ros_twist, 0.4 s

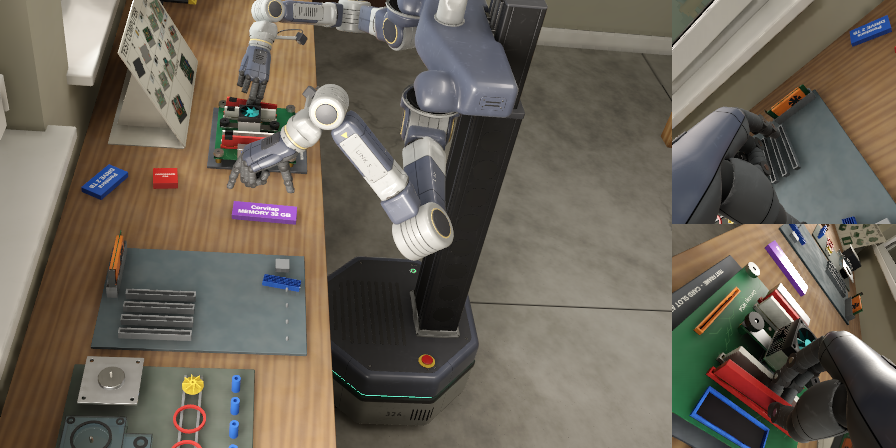R 460 -173 72, 22 10 -97, -3 100 9, 2, tips 15 38 124, 24 55 125, 6 54 125, -10 43 56, -22 42 51. L 431 396 251, 1 1 -100, -100 0 -1, 72, tips 15 13 123, 15 -106 123, 6 -43 74, -10 -40 66, -21 -39 59. Base. Camera 446 1673 1293, -10 -74 -66, -99 4 11

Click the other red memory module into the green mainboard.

right_twist: {linear: {x: 0.001, y: -0.002, z: 0.019}, angular: {x: 0.00, y: 0.00, z: 0.00}}
right_gripper: {position: 0.000}
right_thumb: {thumb_x: 0.000, thumb_y: 0.000, thumb_z: 0.000}
right_index: {index_x: 0.000, index_y: 0.000, index_z: 0.000}
right_middle: {middle_x: 0.000, middle_y: 0.000, middle_z: 0.000}
right_ring: {ring_x: 0.000, ring_y: 0.000, ring_z: 0.000}
right_little: {little_x: 0.000, little_y: 0.000, little_z: 0.000}
left_twist: {linear: {x: 0.000, y: 0.000, z: 0.000}, angular: {x: 0.00, y: 0.00, z: 0.00}}
left_gripper: {position: 0.072}
left_thumb: {thumb_x: 0.000, thumb_y: 0.000, thumb_z: 0.000}
left_index: {index_x: 0.000, index_y: 0.000, index_z: 0.000}
left_middle: {middle_x: 0.000, middle_y: 0.000, middle_z: 0.000}
left_ring: {ring_x: 0.000, ring_y: 0.000, ring_z: 0.000}
left_little: {little_x: 0.000, little_y: 0.000, little_z: 0.000}
cmd_vel: {linear: {x: 0.000, y: 0.000}, angular: {z: 0.000}}
